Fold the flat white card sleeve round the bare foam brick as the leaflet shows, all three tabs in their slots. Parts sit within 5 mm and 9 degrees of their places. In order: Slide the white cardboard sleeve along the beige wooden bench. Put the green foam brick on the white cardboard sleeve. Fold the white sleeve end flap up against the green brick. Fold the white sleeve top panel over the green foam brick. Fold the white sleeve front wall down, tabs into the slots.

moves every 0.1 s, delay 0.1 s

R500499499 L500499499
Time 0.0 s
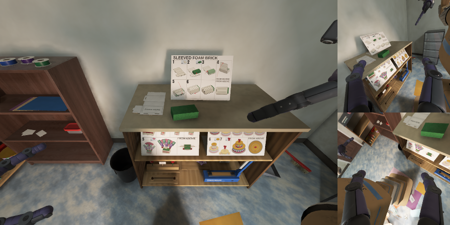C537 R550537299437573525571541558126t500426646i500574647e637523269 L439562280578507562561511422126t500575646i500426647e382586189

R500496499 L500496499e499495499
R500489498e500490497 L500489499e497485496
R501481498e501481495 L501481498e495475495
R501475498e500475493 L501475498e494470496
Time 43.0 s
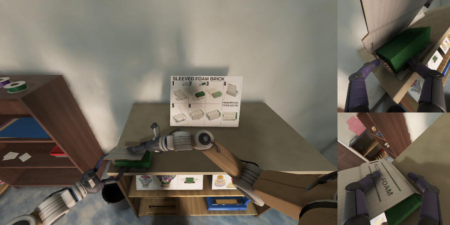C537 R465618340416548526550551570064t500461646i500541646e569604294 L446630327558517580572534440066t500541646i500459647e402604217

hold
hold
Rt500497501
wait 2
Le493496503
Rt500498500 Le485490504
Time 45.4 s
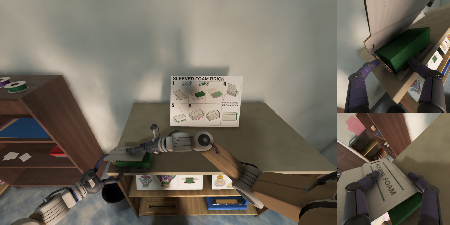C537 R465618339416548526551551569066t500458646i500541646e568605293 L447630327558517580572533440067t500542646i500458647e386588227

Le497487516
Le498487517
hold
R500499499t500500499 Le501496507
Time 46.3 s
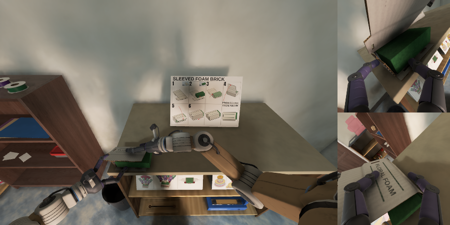C537 R465619339416548526551551569066t500458645i500541646e568605293 L447630327558517579572534440066t500542646i500459646e384581234

R500506497502495503500 L501503499
R500508497503494504500t500500501 L501503499500501502500i500503501
R499508498503494503500 Lt500502500
R499509499502495502500t500500501
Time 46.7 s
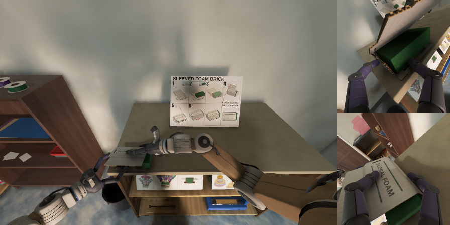C537 R464621338413544522544551574066t500458646i500541646e570605293 L447630328559517579572533439067t500542646i500459647e384581234

R500508499501496502500
R500506499501497501500 L500503497500495501500
L500503495499489500500i500504500
Rt500502500 L500503493498485500500
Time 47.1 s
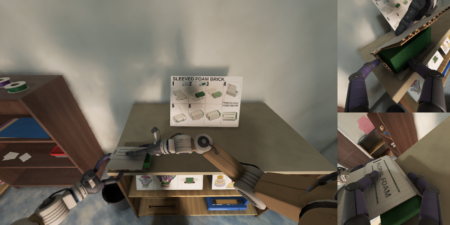C537 R464623339410541518539552576068t500456646i500541646e570605293 L446630327555517581575532442065t500542646i500460647e384582234

Rt500503500 L499502493498483499500i500500499
L499500493498484497500t500502500i500498500
Rt500504500 L499496493497485496500i500497500
L499494485498489496500i500498500e501507491
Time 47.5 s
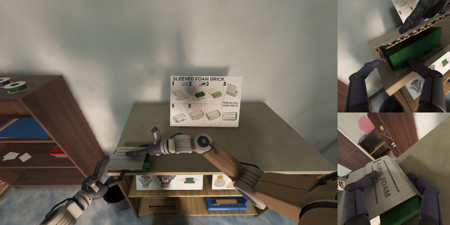C537 R464623339410541517539552576068t500456646i500541646e570605293 L445631325537519591587527459065t500543646i500461647e385587229

Rt500505500 L499493474499494497500t500499500e496502486
L500494465500496498500e494502479
Rt500506499 L502493462500496497500e497505476
L510491469501493495500t500499500e507515482
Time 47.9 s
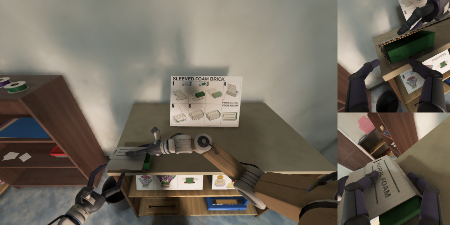C537 R464623338410541517538552576068t500457646i500541646e570605293 L445628314528520594592522467066t500542646i500459647e384588223

L520489478501489492500e522525489
Rt500506500 L526488485501486490500e535533494
L528487487501485489500
L526484490500486490500e548534490
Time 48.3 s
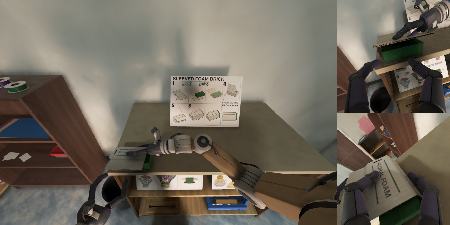C537 R464623339410541517538552576067t500457646i500541646e570605293 L453624305515517597598511483066t500542646i500459647e392597217

Rt500507500 L522478493499488491500e548529485
L515472497498492494500e539521484
L507469501498496498500e528513487
Rt500507500 L501477502e516507493
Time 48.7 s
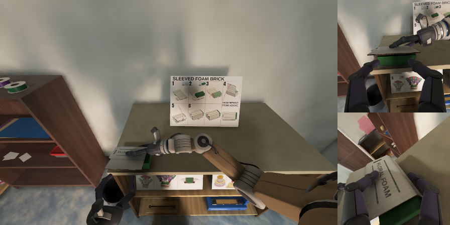C537 R463623339410541517538552576067t500457646i500541646e569605294 L460614303503519598600500497066t500542646i500459647e409609212

L500489500e506503497
Rt500508500 Le501500500
hold
R501504498
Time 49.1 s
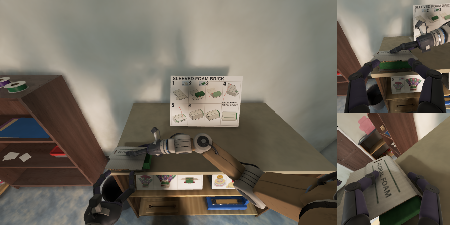C537 R464623338410541517538552576067t500458646i500541646e569605294 L460610304502519598600500497066t500542646i500459647e414610210

hold
Rt500508500
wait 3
L500498511496499499500
L501499521493499499500
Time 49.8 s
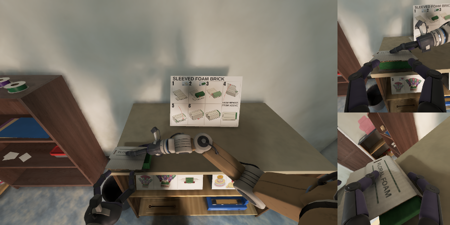C537 R464622339410541517538552576066t500458646i500541646e569605294 L460610304502520598600500497066t500542646i500459647e413610210

Rt500508499 L501503520492500500500
L500509513493500500500
Rt500509499 L500514505491500500500
L501517499489500500500
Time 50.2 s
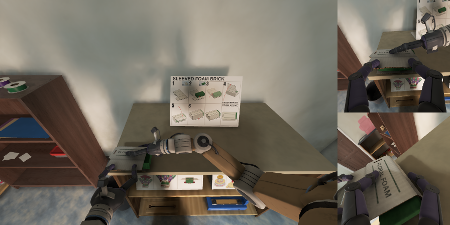C537 R464623338410541517538552576066t500458646i500541646e569605293 L460613312502530595600499498066t500542646i500459647e416610217

L500519500489500501500
L500521503490500500500
L500520507492500500500e495496511
L500517510
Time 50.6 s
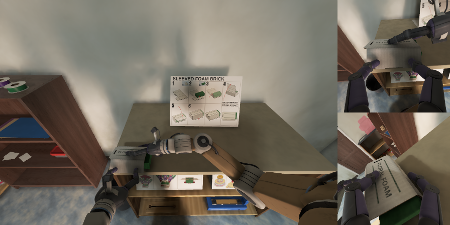C537 R463623339410541517538552576066t500458646i500541646e569605294 L460621313502543590600500498066t500542646i500459647e417610219

L500512511498500500500
L500507509
L500499500
L498495491501500500500
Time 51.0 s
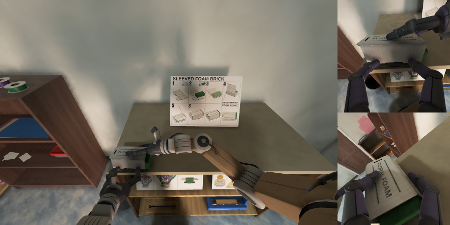C537 R464623339410541517538552576066t500458646i500541646e569605294 L460626317502546589600500498066t500542646i500459647e415609222

L492500485505500500500
L486507483508500500500i500499500
L483510484510502502500
L482508488511505506500e471489483
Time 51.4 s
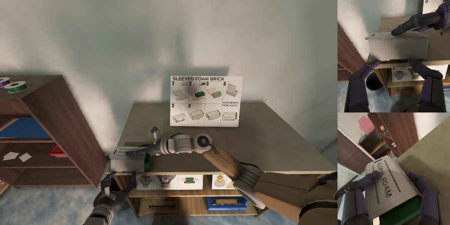C537 R464623338410541517538552576066t500458646i500541646e569605294 L456627311502539592600500498066t500542646i500459647e412609216

L483504494511508509500e470486492
L484500498510510512500
L485499500509511513500
L486498503509510513500
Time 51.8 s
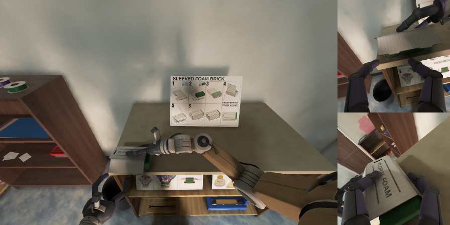C537 R464623338410541517538552576066t500459646i500541646e570605294 L449629309508526596598516487066t500542646i500459647e400604211

L490499513506507509500
L495500523504505505500
L498500527502505502500
L500500524500506501500
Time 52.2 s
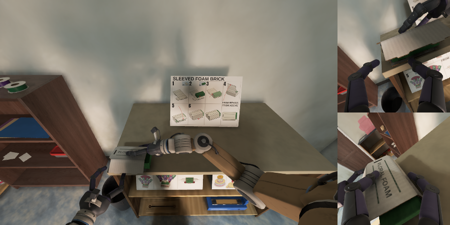C537 R464623338410541517538552576066t500459646i500541646e570605294 L445629316515519597594528480066t500542646i500459647e394600214

L500501520500508501500
L500503514500510501500
L500505508500512501500
L500506505500512501500e490487511
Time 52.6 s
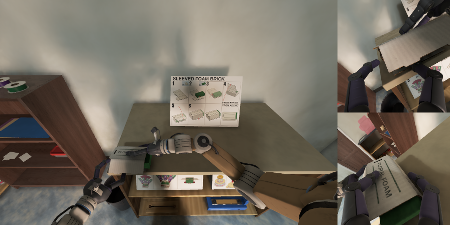C537 R464622338410541517538552576065t500459646i500541646e570605293 L446630324527519594590529468066t500542646i500459647e392596220

L500505504500512502500
L500504504500511503500
R501501499t500507500 L500504503500511503500
R501498499 L500503503501510503500t500502500
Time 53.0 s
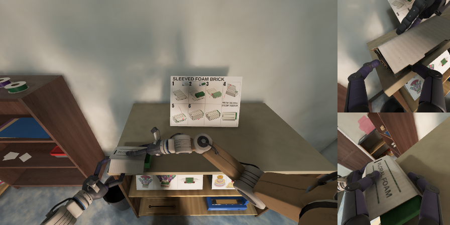C537 R464623339410541517538552576065t500459646i500541646e569605294 L446631326543518589583530454064t500540646i500459647e387591224

R501498500 L500503502500506503500t500503500
R502499502 L500504500500503503500
R502500503t500504499 L500504500500503503500t500503501
R501500503t500502499 L500504500500504503500
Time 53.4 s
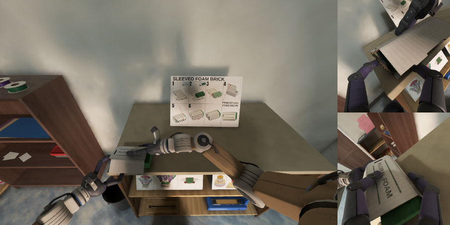C537 R464622339411542517539551577062t500462646i500541646e570604294 L447631326550517585579531447065t500540646i500458646e386589226

R501501502 L501504500501505503500t500503501i500501500
R501502501t500501500 L501504501501506503500t500504500
R501502500t500501500
Rt500501500
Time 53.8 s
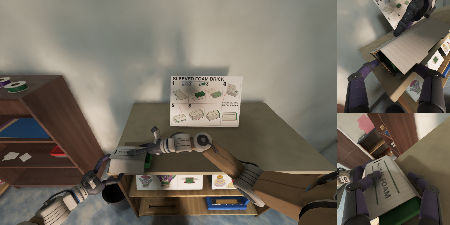C537 R464623339411542517539551577063t500461646i500541646e569604295 L447630327556517581574532441066t500541646i500458646e386588228

Rt500501500
Rt500501500
Rt500500501 Li500502501
hold
R500501500 Li500503501
R500501500 Lt500504500
R500501500t500500499
hold
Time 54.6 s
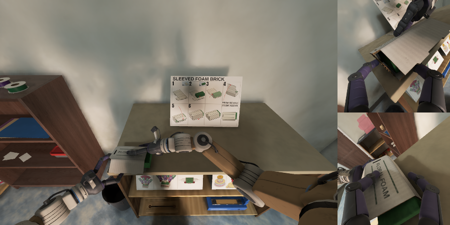C537 R464623340411542517539551577066t500459646i500541646e569604295 L447630327556517581575532442067t500541646i500458647e385587228

Li500503500
Rt500501500 Li500509500
Li500519499
hold
Rt500502501 Lt500502500i500517499
Li501514499
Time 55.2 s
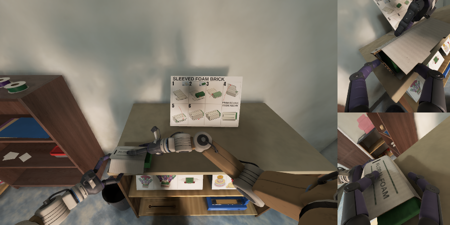C537 R464623340411542517539551577066t500458645i500541646e569604295 L446630327556517581575532442065t500543646i500462647e386587228

Li501513499
L503505497i501512499
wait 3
R500500499
hold
R500500500
hold
hold
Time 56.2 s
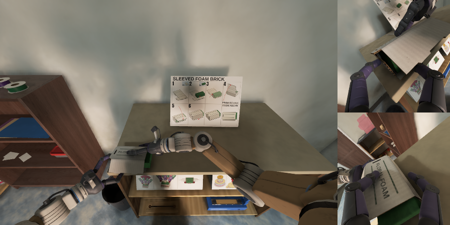C537 R464623340411542517539551577066t500459646i500541646e569604295 L446630327556517581575532442064t500543646i500463648e386587228

hold
R500500499 Lt500501500i500506500
Lt500501500i500499500
Lt500502500i500498500
R500499500t500501500
hold
R500500501
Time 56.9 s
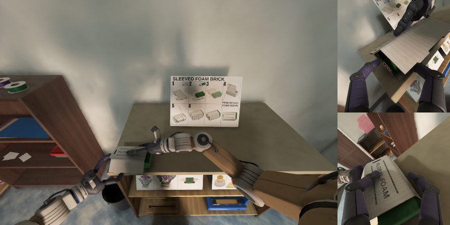C537 R464623340411542517539551577066t500459646i500541646e569604295 L447630327556517581574533441065t500541646i500460648e385587228

R500500502 Lt500504500i500501500
R500500502 Lt500505500
R500501501 Li500502500
R500501500 Lt500506500
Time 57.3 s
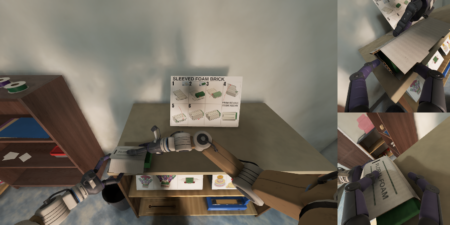C537 R464623341411542517539551577066t500458646i500541646e569604295 L447630327556517581574532441065t500541645i500460648e385587228

Lt500507500
hold
Rt500503500 Lt500507500i500502500
Lt500508500
hold
R500499500 Lt500509500
R501497500t500504499
R501496502
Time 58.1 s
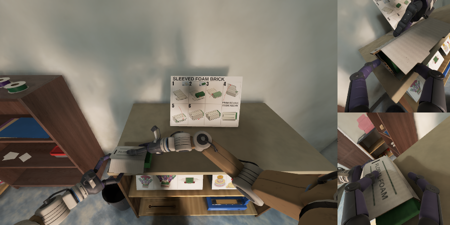C537 R464623341411542517539551577067t500457646i500541646e569604295 L447630327556517581574533441065t500543645i500461647e385587228

R500496504 Lt500509501
R501497504t500503500 Lt500510501
R501497504
L503505498500502503500t500510500
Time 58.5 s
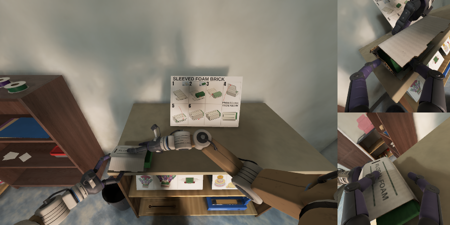C537 R464622342411542517539551577065t500459645i500541646e569603296 L447630327556517581574532441065t500543646i500461648e386587228

L503505498500504503500
Rt500502500 Lt500502500i500501499
Lt500500499i500500499
Rt500501501 L503505497t500501500i500502499
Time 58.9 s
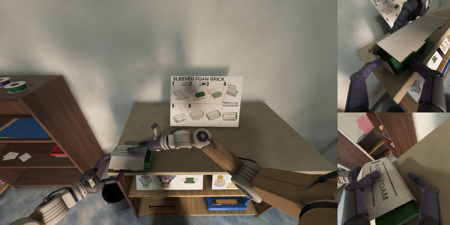C537 R464622343411542517539551577065t500459646i500541646e569603297 L447630328559517579572533439065t500543646i500462647e385587229

Lt500498500i500508499
Lt500497500i500511499
Li500510499
hold
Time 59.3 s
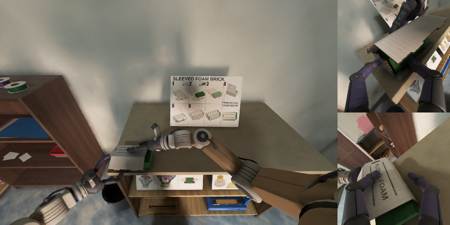C537 R464622343411542517539551577065t500459647i500541646e569603297 L447630327559517579572533439060t500540646i500464646e385587229

Li500504500
Li500503500
R500500499t500501499 Lt500501500i500502500
R500501498 L500504498500497502500
R500502497 L500504497500496502500i500501500
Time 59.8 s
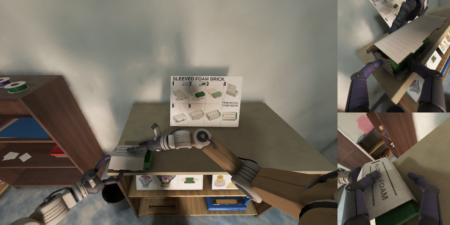C537 R464622343411542517539551577066t500458646i500541646e569603297 L447630327559518579572533439056t500539645i500466646e385587229

R500502496
L500504498
hold
hold
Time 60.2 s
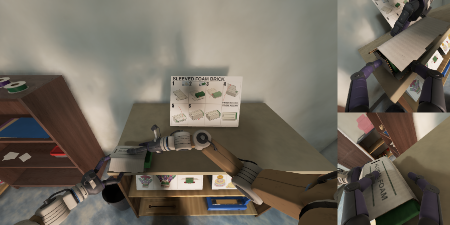C537 R464623342411542517539551577066t500458646i500541646e569603296 L447631327557518580574533441057t500539645i500465647e385587228

hold
Li500501500
Lt500502501i500499500
Rt500502501 Li500495500
Lt500503501i500494500
Li500494500
Lt500504500i500496500
Lt500504500i500497500
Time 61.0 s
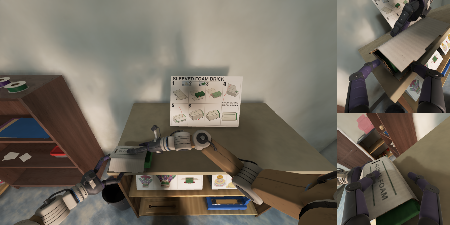C537 R464623342411542517539551577066t500459646i500541646e569603296 L447631327557518580574533441063t500539646i500460647e385587228

Lt500505500
L500504499500500502500t500505500
L501504499500503502500t500505500
Rt500502499 L501504500501505503500t500505500i500501500
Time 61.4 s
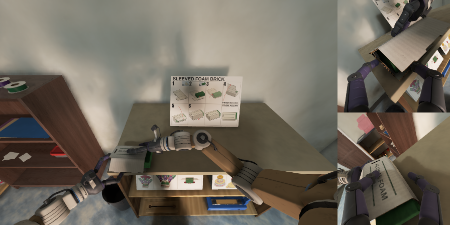C537 R464623342411542517539551577066t500459647i500541646e569603296 L447630327557518580574533441066t500540646i500457647e385587228

L501504500501505503500t500506500
L501504499501505503500
hold
L501504498t500506501i500502500
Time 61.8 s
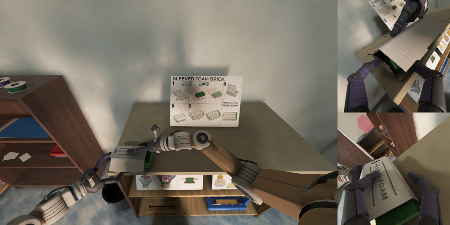C537 R464623342411542517539551577066t500459646i500541646e569603296 L447630328562517577569534436067t500541646i500457646e385586230

R501499499
Lt500506501
hold
Lt500506500i500502500
R500500500 L502505498500500502500
R500501500
R501501500t500501501 Lt500506500
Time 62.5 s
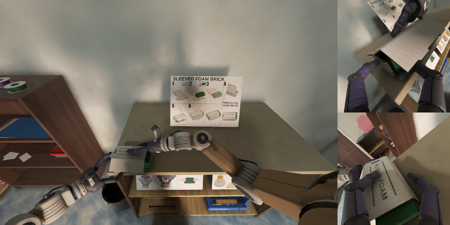C537 R464623341411542517539551577066t500459646i500541646e569603296 L447630328563517576569534436066t500541646i500458646e385586230

R501501500
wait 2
Rt500503500 Lt500507500i500502501
R500501500
hold
Li500502500
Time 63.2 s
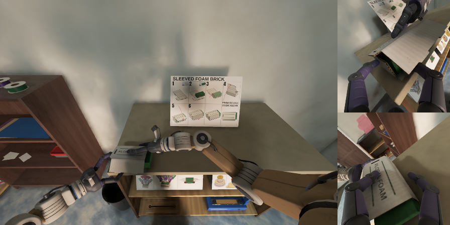C537 R464624342411542517539551577067t500457646i500541646e569603296 L447630328562517576569534436066t500542646i500459647e385586230

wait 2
Rt500504499 Lt500504500i500514499
Li500515499
hold
Rt500504500 Li500512499
L503505496i500511499
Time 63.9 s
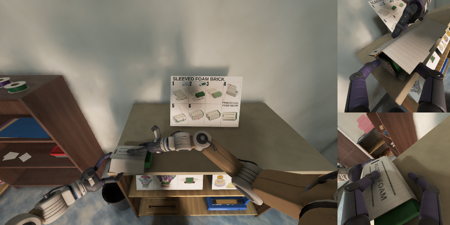C537 R464624342411542517539551577067t500458646i500541646e569603295 L447630328562517576569534436065t500543646i500462647e385586230

Li501510499
Rt500505500
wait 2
L503505497500502503500
R501500499 L503505497500503503500
L503505497i500508499
